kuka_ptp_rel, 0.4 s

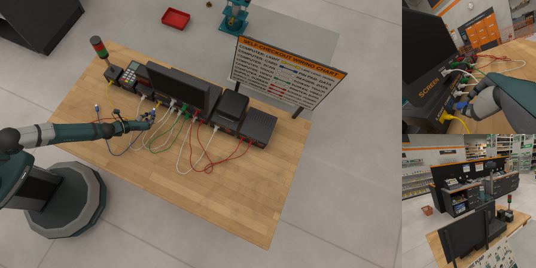R joints -49 55 76 -18 78, 561 635 929, 1 91 -42, 100 -4 -8, 2, tips 12 35 125, 16 58 126, 6 45 62. Torso joints 570. Base. Camera 1019 259 2088, -15 31 -94, 91 42 0

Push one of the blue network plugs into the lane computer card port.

PTP_REL {A1 -0.02, A2 9.84, A3 -15.85, A4 6.77, A5 -0.09}
GRIP(0.0)
